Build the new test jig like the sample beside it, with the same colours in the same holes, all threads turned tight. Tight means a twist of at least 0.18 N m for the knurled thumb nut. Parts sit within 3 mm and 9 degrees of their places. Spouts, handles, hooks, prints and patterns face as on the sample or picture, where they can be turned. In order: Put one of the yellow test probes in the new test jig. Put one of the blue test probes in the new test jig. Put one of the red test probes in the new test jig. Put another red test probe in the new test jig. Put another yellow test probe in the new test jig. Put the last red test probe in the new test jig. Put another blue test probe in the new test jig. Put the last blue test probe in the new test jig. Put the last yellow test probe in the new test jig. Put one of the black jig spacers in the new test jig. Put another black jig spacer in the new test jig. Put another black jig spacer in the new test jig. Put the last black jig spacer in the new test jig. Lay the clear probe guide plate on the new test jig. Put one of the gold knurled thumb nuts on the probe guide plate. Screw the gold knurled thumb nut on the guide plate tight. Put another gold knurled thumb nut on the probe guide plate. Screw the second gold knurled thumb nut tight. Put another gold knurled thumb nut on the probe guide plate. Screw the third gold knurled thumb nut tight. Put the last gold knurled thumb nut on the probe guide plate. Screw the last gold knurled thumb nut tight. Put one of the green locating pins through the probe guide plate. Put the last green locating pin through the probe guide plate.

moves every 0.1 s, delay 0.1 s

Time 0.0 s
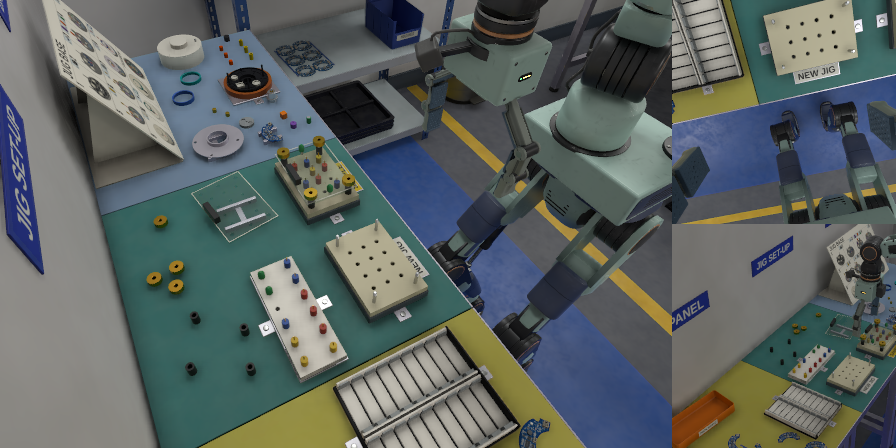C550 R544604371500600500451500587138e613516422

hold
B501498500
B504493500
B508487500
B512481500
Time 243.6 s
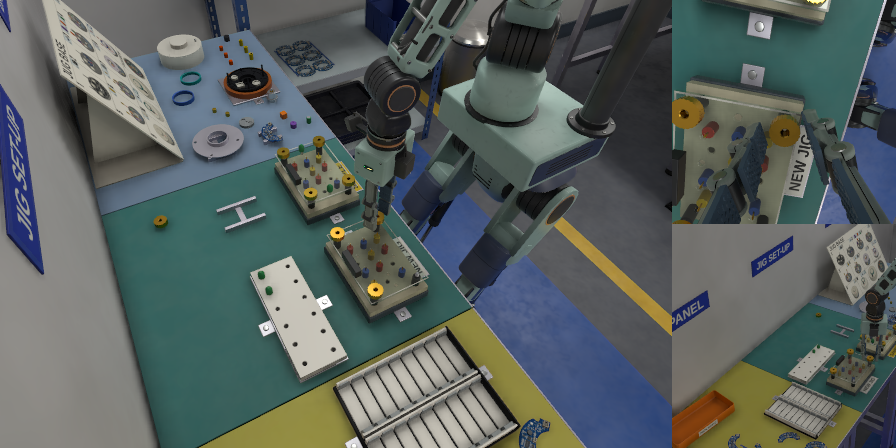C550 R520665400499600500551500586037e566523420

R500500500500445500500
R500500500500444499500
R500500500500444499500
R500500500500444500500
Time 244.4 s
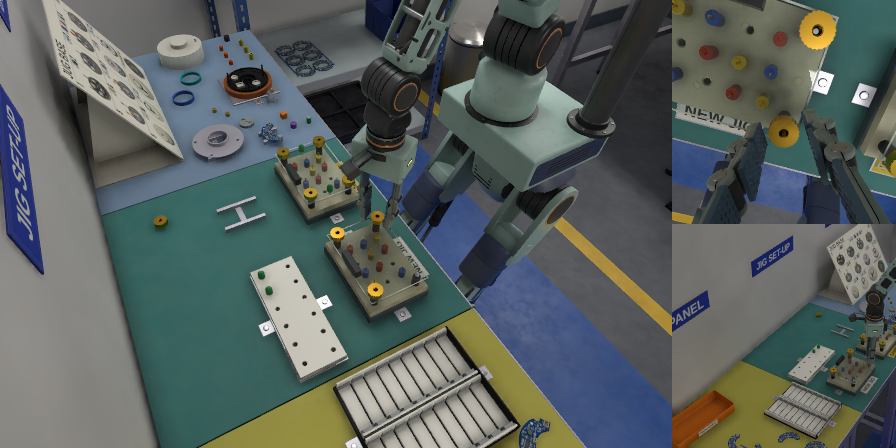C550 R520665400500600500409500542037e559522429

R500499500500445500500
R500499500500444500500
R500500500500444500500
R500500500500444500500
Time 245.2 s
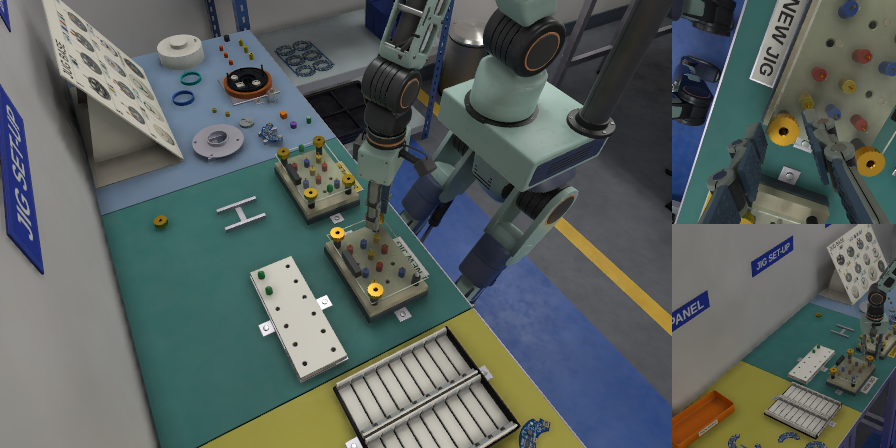C550 R520665401500600500467500406037e554522436

R500500500500479500500
R500500500500495500500
hold
hold
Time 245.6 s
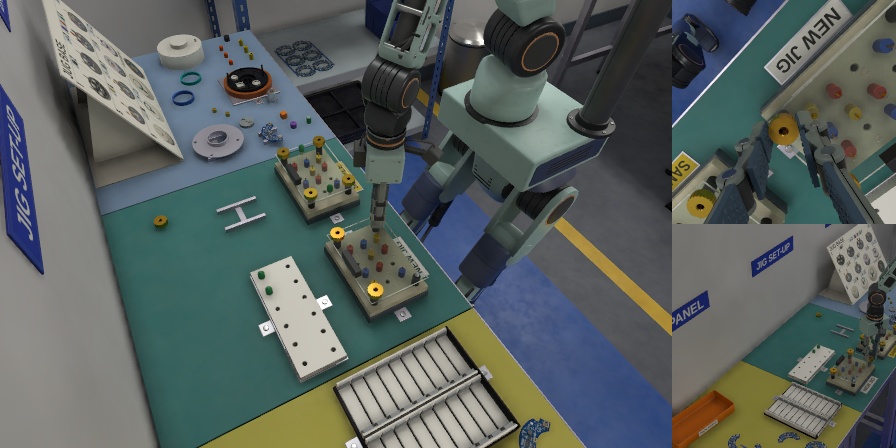C550 R520665400500600500496500400026e552522438

hold
hold
hold
R500500500500523500500
R500500500500546500500
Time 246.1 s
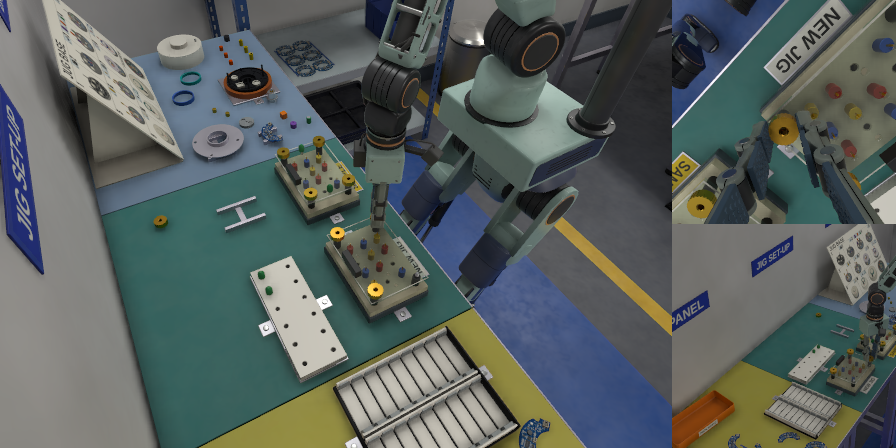C550 R520665401500600500491500400025e553522438

R500500500500555500500
R500500500500556500500
R500500500500556500500
R500500500500555500500
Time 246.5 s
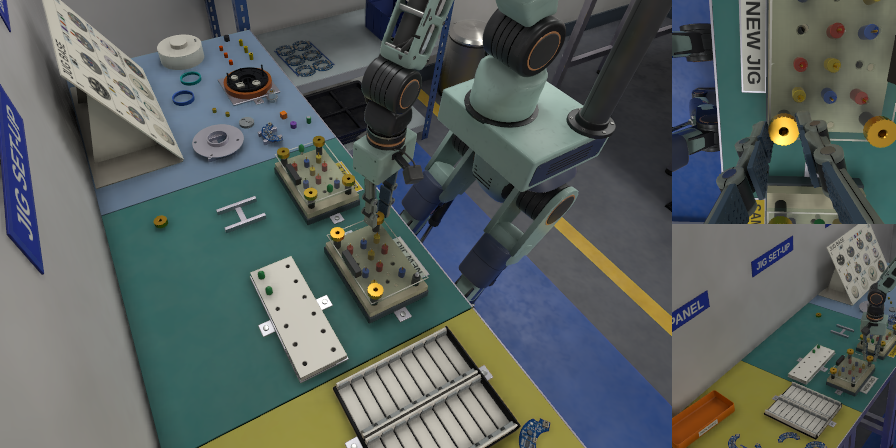C550 R520665401500600500421500438025e555522435

R500500500500556500500
R500500500500556499500
R500500500500556499500e508500489
R500500500500556500500
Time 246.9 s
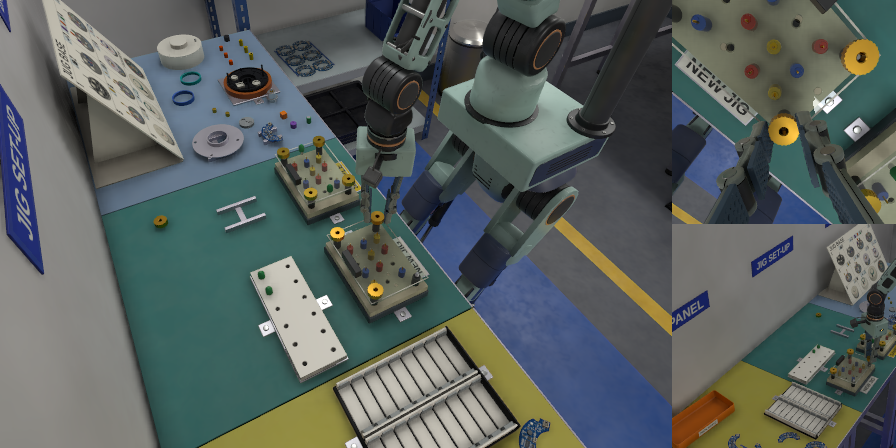C550 R520665401500600500401500517025e558522431

R500500500500556500500
R500500500500556499500
R500500500500556500500
R500500500500556500500
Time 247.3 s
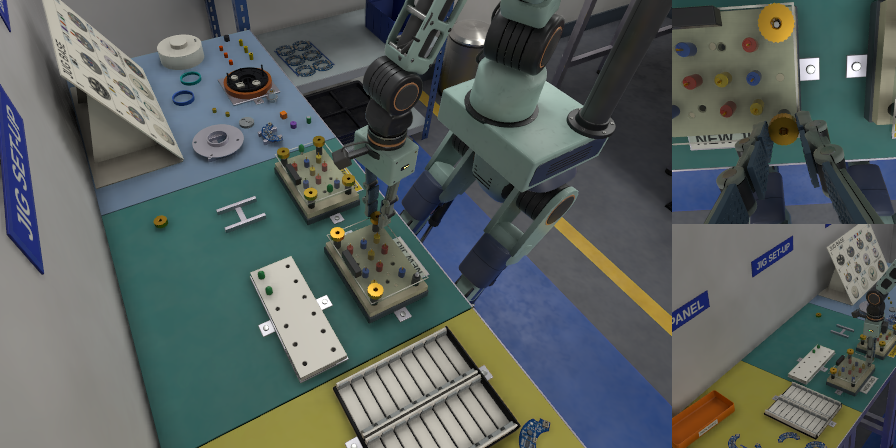C550 R520665400500600500447500585025e562522427

R499500500500555500500
R499500500500555500500
R499500500500557500500
R499500500500556500500
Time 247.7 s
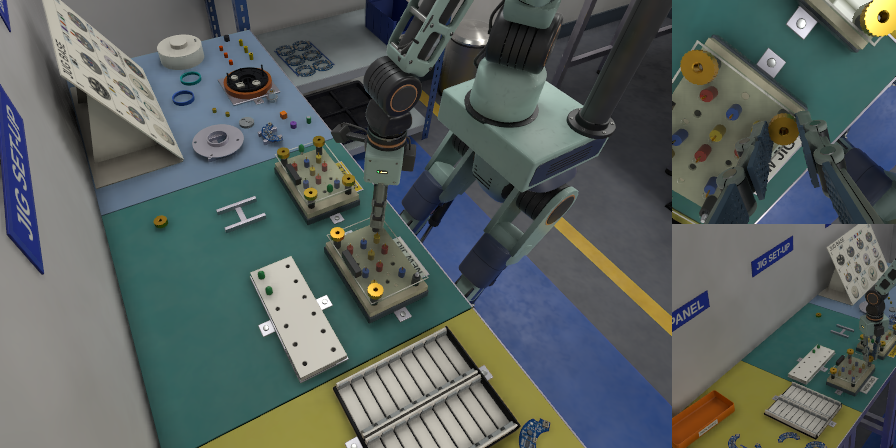C550 R520665400500600500526500596025e565523423

R499500500500556500500
R499500500500556500500
R499500500500555500500
R499500500500556501500
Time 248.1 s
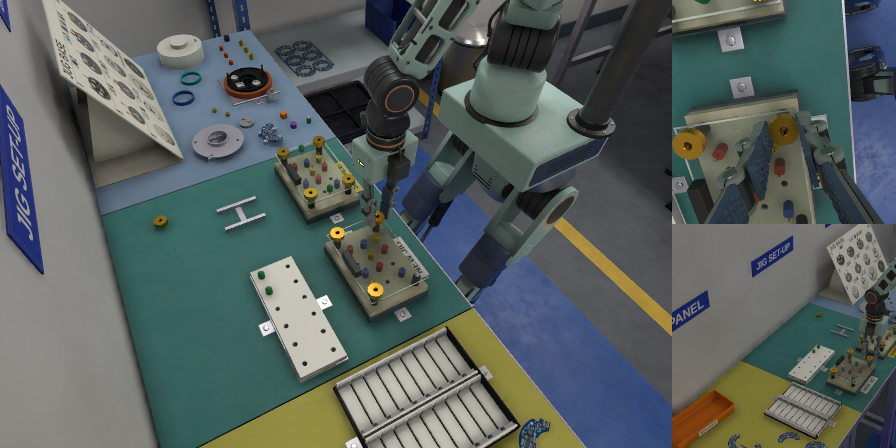C550 R520665400500600500590500545025e568524418

R499500500501555501500
R499500500501556500500e513506481
R499500500500555500500
R499500500501556501500
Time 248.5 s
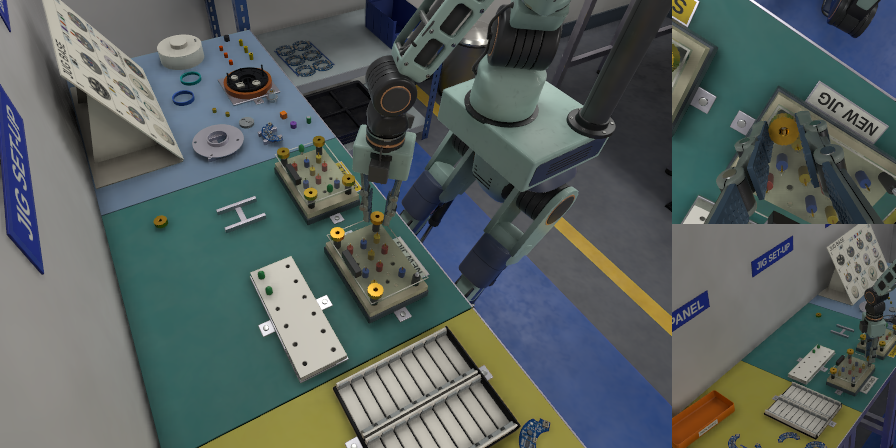C550 R520665400500600500593500464025e572525412

R499500500501556500500
R499500500500552501500
R499500500500533501500
hold
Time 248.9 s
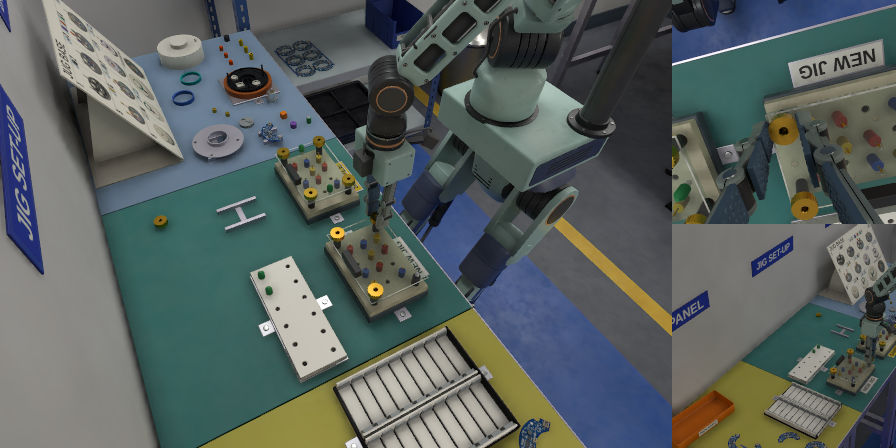C550 R520665400500600499542499409025e578529405

hold
R500500500501501500500
hold
hold
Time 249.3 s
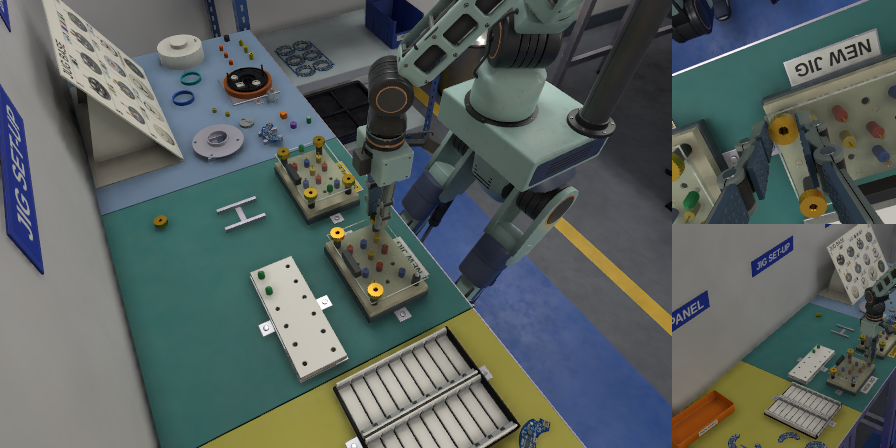C550 R520665400500600500538500408025e579530404

R500500500500505500500
R500500500500510500500
R500500500500510500500
R500500500500508500500
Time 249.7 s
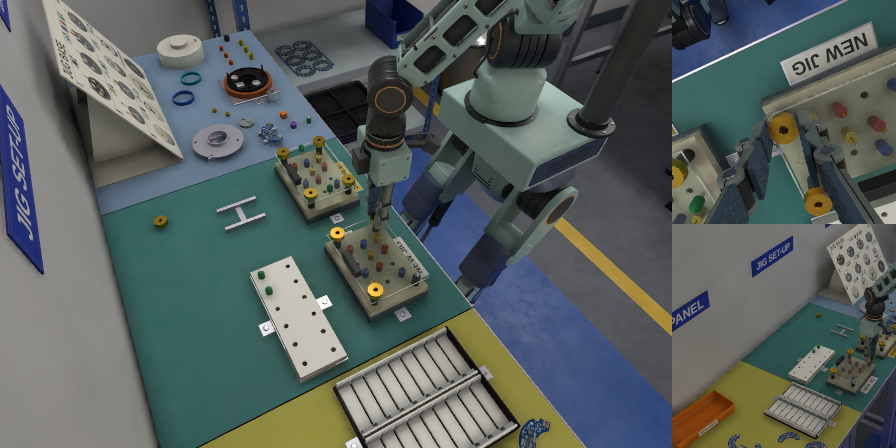C550 R520665400500600500530500405025e579530403

hold
hold
R500500500500501500511
hold
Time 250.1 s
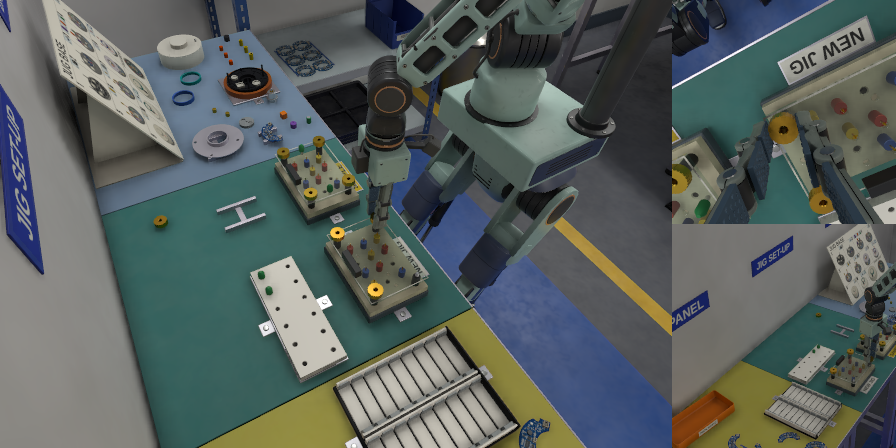C550 R520665400500600500526500404025e579530402

hold
hold
R500499501
R500493501500493500500
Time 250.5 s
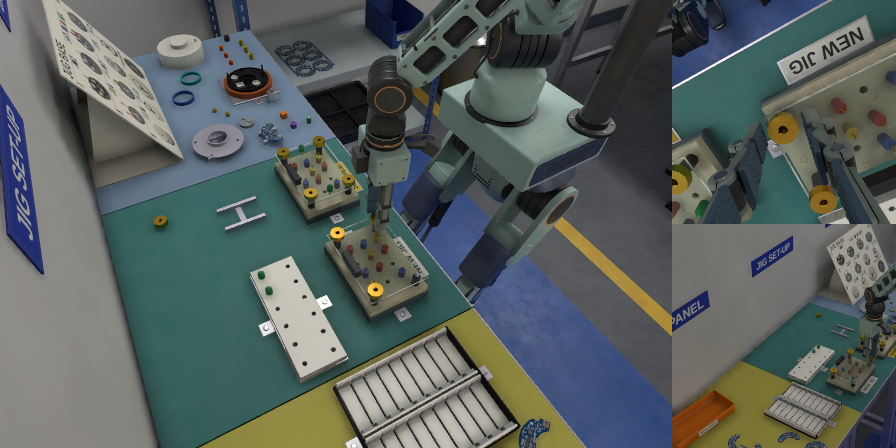C550 R520665400500600500526500403036e579530402

R498487500500485500504
R488485501500480500500
R475487503501476499500
R460492504501470498500
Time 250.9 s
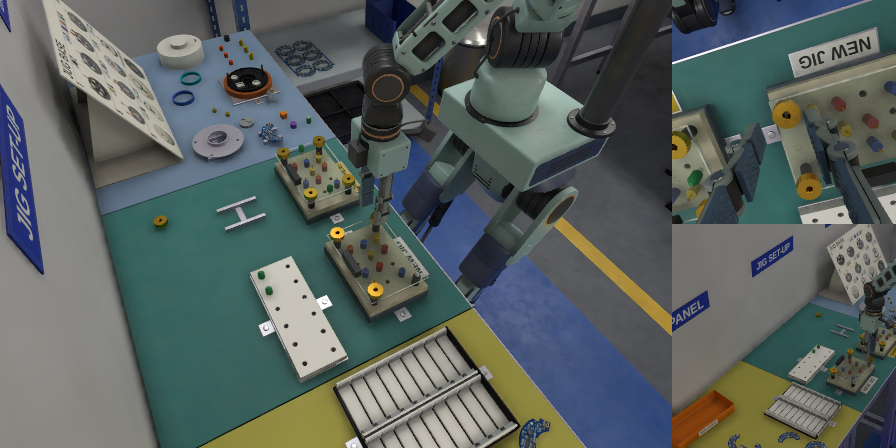C550 R516659400500600500548500412040e579528406

R452497505501464498500
R449500506502461499500
R448500507502460499500
R448501506501460499500
